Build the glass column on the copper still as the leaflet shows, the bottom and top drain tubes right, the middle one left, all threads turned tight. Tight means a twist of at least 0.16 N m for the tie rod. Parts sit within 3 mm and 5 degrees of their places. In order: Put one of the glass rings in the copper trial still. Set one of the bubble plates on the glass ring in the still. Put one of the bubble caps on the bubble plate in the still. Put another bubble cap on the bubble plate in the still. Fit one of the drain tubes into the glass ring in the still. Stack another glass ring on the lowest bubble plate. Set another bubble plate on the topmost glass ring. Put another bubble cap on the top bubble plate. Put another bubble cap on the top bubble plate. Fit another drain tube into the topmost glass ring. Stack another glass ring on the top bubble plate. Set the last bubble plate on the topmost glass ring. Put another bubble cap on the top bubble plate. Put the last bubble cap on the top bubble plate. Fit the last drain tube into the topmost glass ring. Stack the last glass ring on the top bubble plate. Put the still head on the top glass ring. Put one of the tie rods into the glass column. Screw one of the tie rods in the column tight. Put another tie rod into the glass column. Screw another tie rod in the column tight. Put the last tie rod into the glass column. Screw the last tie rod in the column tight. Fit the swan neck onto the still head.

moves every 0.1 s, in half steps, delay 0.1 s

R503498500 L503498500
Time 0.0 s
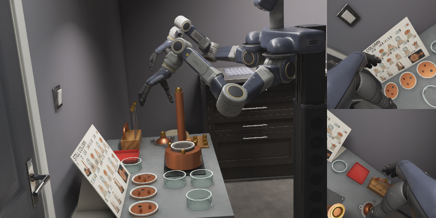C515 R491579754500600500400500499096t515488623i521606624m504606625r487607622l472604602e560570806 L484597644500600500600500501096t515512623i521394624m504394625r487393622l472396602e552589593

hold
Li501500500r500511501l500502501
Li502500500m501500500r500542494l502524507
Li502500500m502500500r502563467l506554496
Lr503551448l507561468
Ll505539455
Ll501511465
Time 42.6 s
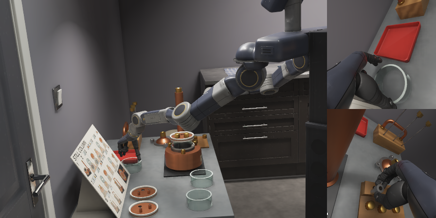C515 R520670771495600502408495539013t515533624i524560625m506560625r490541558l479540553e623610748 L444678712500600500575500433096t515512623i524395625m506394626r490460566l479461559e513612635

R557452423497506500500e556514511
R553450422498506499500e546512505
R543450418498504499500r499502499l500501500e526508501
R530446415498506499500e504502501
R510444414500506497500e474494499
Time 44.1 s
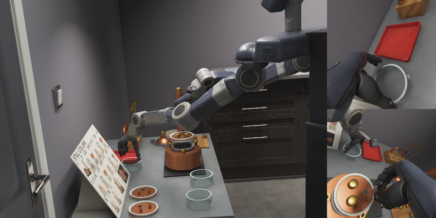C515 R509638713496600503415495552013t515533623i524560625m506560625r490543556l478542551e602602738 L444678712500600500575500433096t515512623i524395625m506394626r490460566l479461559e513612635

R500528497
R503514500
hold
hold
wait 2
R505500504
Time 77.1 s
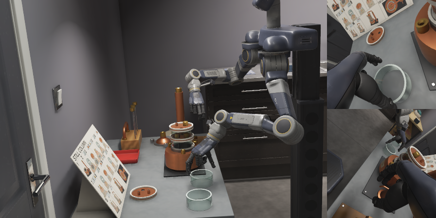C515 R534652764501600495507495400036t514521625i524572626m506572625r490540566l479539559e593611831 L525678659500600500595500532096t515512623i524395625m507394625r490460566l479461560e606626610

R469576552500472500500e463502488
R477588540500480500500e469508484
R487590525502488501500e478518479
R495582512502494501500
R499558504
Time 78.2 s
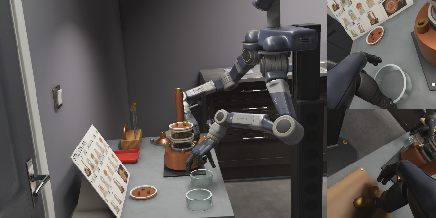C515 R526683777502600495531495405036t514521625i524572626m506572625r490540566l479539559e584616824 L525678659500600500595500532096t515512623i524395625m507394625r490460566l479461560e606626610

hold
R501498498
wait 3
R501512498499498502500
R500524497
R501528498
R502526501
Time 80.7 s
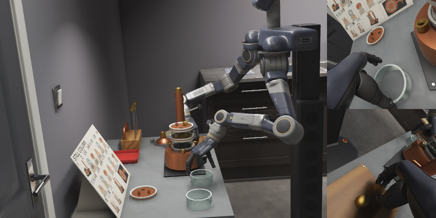C515 R525687777501600495531495405017t515531624i524563625m506562624r490540561l479540555e583617823 L525678659500600500595500532096t515512623i524395625m507394625r490460566l479461560e606626610

R506410487500506500500t502510497r500501497l500500498e509474523
R511404478500510500500e510474522
R515404466501514498500t502511497m500496499r500501498l500501498e513478519
R522410456501518498500t502510497r500501498e513482516
R525422442500522500500t502512497i498492498e512488513
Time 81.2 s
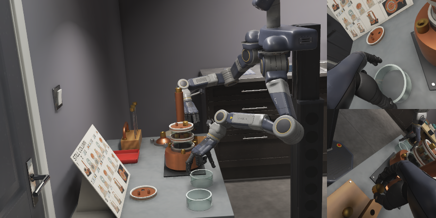C515 R528663772501600496524495403017t515531624i524563625m506562624r490541558l479540552e587611829 L525678659500600500595500532096t515512623i524395625m507394625r490460566l479461560e606626610

R530432434500526500500t501510497i498493498r500501499l500501499e511492509
R534444422500532500500r499502499e509500502
R534454416500534500500i499493498e501502498
R525462417498534499500e485500496
R516464419498536499500
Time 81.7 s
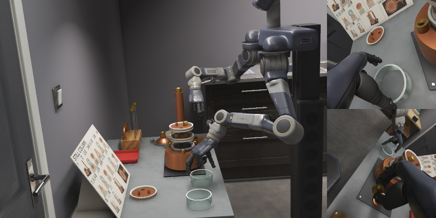C515 R535645753499600496498496400017t515530624i523563625m507561625r490543556l478542551e589609831 L525678659500600500595500532096t515512623i524395625m507394625r490460566l479461560e606626610

R503464424500536500500t502511497
R490464429499536502500
R476464433499536502500
R465464439500536500500
R451464443497536500500t501511497e423474458
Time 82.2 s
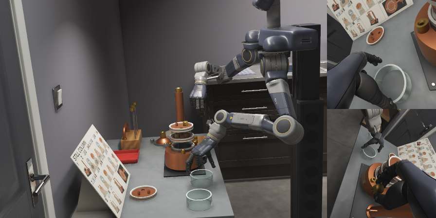C515 R535636734498600497468496405017t515530624i524563625m507561625r490543556l478542551e574606826 L525678659500600500595500532096t515512623i524395625m507394625r490460566l479461560e606626610

R438464446497536500500
R427466450499536502500
R422470453499536502500t501513497i499492498m499495498
R425482455499534502500t502515496i499491497
R433498462499530502500m499494497
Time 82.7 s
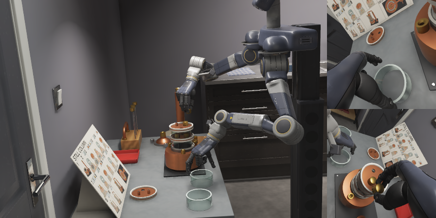C515 R516626717497600497435495424017t515531624i524563625m506561625r490543556l478542551e554599811 L525678659500600500595500532096t515512623i524395625m507394625r490460566l479461560e606626610

R448518472499524502500i498490497e474496460
R467536483500516503500e489506475
R487538494
R500530500500502500500
R503514503t502513496i499492497m501496498
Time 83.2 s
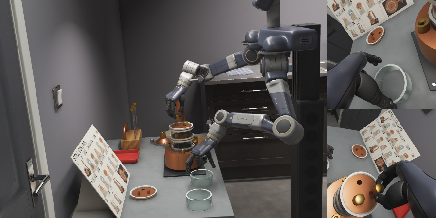C515 R503631709496600497422495438016t515531624i524563625m505561624r490543556l478542551e547599801 L525678659500600500595500532096t515512623i524395625m507394625r490460566l479461560e606626610

R502504504t501510497i499493498m501498499
hold
hold
hold
hold
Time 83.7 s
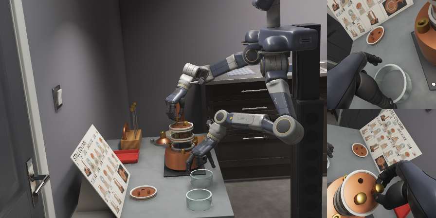C515 R503633709496600497422495438017t515531624i524563625m506562624r490543556l478542551e548600801 L525678659500600500595500532096t515512623i524395625m507394625r490460566l479461560e606626610

hold
hold
R503500503
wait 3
R500502500498500499500
R499508502
R500516503498500499500
R502522501
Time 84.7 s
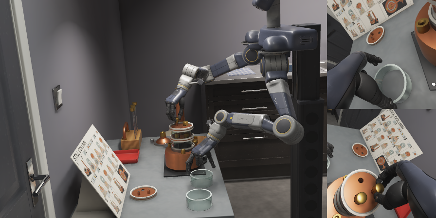C515 R503634710497600496422495438017t515531624i524563625m506562624r490543556l478542551e548601802 L525678659500600500595500532096t515512623i524395625m507394625r490460566l479461560e606626610

R502520501
R502514501
hold
hold
hold
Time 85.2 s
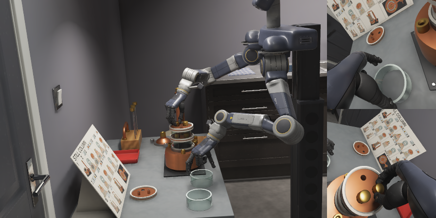C515 R503639710497600496422495438017t515531624i524563625m506562624r490543556l478542551e550604802 L525678659500600500595500532096t515512623i524395625m507394625r490460566l479461560e606626610

R502500501t501505499i499496499m500498500
Rt500499500i500499500m500499500
Rt500499500i500502500m500502500
Rt500498500i500503500m500503500
Rt500497500i500504500m500504500
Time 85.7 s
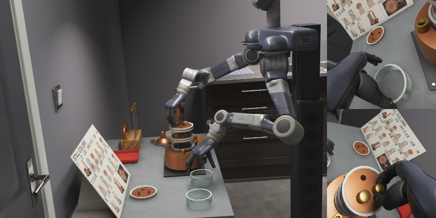C515 R503639710497600496422495438019t515529624i524564626m507562625r490543556l478542551e550604802 L525678659500600500595500532096t515512623i524395625m507394625r490460566l479461560e606626610

hold
Ri500502500m500502500r500498502l500499502
Rm500502500r500499504l500499503
R504492501t500499500r500498507l501497504
R503480500l501499505
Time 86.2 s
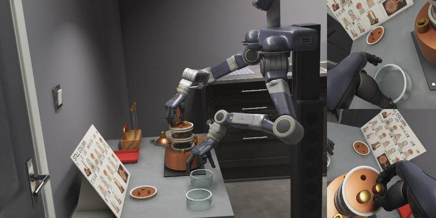C515 R503639710497600496422495438026t515526624i524568626m507567625r490542558l478541552e550604802 L525678659500600500595500532096t515512623i524395625m507394625r490460566l479461560e606626610

R506460502m500501501r500500504e489476504
R515438507r500500502l501500503e488466508
R531434519r500500502l500500502e497472516
R552450531r500500502l500500502e511484530
R571474544t500498501i499502500m500502500r500500502e528500544
